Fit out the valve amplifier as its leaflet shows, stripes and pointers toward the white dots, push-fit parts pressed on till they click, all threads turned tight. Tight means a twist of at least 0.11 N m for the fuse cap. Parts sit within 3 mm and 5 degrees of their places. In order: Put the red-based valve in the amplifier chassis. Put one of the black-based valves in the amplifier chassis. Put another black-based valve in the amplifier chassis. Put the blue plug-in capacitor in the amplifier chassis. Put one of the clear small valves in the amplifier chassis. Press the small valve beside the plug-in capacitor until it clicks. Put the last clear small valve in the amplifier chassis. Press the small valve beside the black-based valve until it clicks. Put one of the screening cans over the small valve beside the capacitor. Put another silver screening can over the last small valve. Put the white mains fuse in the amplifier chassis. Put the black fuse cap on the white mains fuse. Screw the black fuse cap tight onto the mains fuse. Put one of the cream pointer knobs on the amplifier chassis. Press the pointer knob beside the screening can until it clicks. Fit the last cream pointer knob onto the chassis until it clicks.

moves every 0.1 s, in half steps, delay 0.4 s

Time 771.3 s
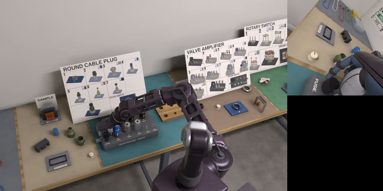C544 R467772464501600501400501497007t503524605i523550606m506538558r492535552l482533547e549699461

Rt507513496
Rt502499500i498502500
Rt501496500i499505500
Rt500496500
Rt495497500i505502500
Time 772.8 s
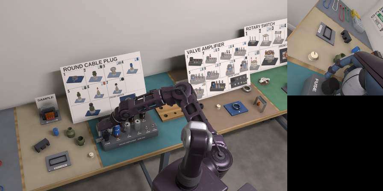C544 R467772464501600501400501497005t499526605i526549605m506538558r492535552l482533547e549699461

Rt510509498i493492496
Rt511510497i493492496
Rt511511496i494491496
Rt510513496i496490496
hold
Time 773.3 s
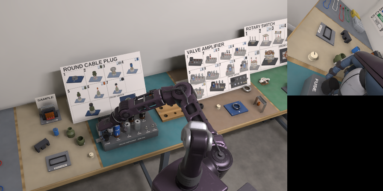C544 R466772464501600501400501497008t504524605i523550606m506538558r492535552l482533547e549699461

Rt503500500i498501500
Rt501497500i498503500
Rt501496500i499504500
Rt497497500i502503500
Rt491499500i509501500
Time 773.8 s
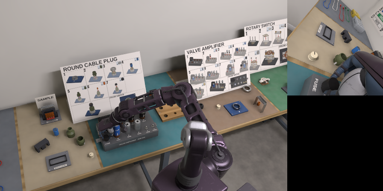C544 R466772464501600501400501497012t513521605i514554606m506538558r492535552l482533547e549699461

Rt485504500i513496500
Rt486507500i513493500
Rt493508499i507492499
Rt502510499i499490498
Rt508512499i493488497
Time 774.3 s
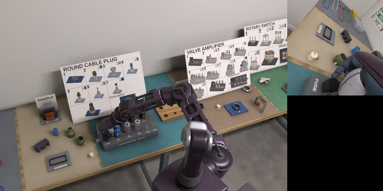C544 R467772464501600501400501497018t511517605i516559606m506538558r492535552l482533547e549699461

Rt510511499i493489497
Rt510507500i494492498
Rt511507499i495493497
Ri494493497
Rt511509497i494492496
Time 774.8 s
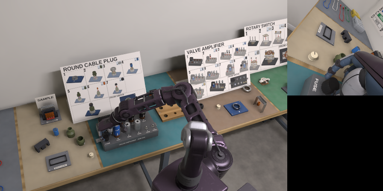C544 R467772464501600501400501497004t500526605i526548605m506538558r492535552l482533547e549699461

Rt511510497i494492496
Rt511511497i494491496
Ri495490496
Rt508513497i496489497
Rt507513496
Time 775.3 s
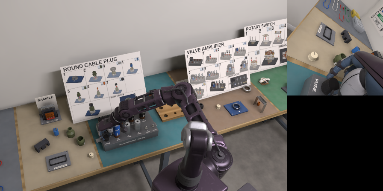C544 R467772464501600501400501497009t504523605i522551606m506538558r492535552l482533547e549699461

Rt502498499i498502500
Rt501495499i500505500
Rt498496500
Rt493498500i506502500
Rt487502500i512498500
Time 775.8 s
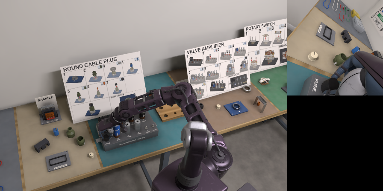C544 R466772464501600501400501497012t514522605i513554606m506538558r492535552l482533547e549699461

Rt485506500i514494500
Rt490508500i510492500
Rt498509500i502491499
Rt506512499i495489497
Rt509512499i492488496
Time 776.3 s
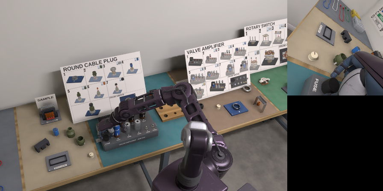C544 R467772464501600501400501497019t510517605i516559606m506538558r492535552l482533547e549699461

Rt510508500i494492498
Rt510507499i495492497
Rt511508499i495492497
Rt511509498i495492496
Rt511509497i494492496
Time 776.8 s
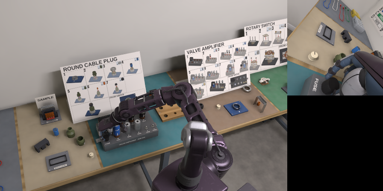C544 R467772464501600501400501497004t500527605i525548605m506538558r492535552l482533547e549699461

Rt511511497i494491496
Rt510511496i494490496
Rt509513496i495489496
hold
Rt503511497i500490497
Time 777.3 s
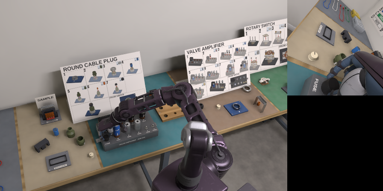C544 R467772464501600501400501497009t505523605i521551606m506538558r492535552l482533547e549699461

Rt501503499i501497499
Rt501496500i500504500
Rt501496500i499505500
Rt500497500
Rt499498500i500502500
